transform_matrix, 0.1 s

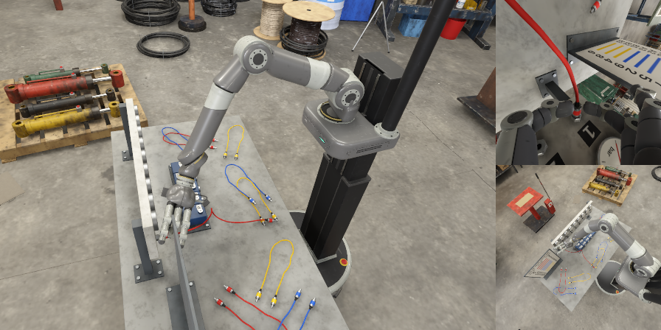R 768 183 1005, 48 61 -63, 1 72 70, 14, tips 0 -19 157, 30 98 174, 0 18 162, -30 99 174. Base. Camera 835 868 1989, -32 -65 -69, -93 37 8
matrix: -0.878 0.012 0.479 0.768 0.341 0.717 0.608 0.183 -0.336 0.697 -0.634 1.005; gripper: 0.014; thumb: 0.000 -0.019 0.157; index: 0.030 0.098 0.174; middle: 0.000 0.018 0.162; ring: -0.030 0.099 0.174
base: 0.000 0.000 0.000

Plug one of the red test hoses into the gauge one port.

matrix: -0.847 0.039 0.530 0.765 0.399 0.707 0.585 0.187 -0.352 0.706 -0.614 1.002; thumb: 0.000 -0.020 0.157; index: 0.030 0.116 0.164; middle: 0.000 0.018 0.161; ring: -0.030 0.114 0.165
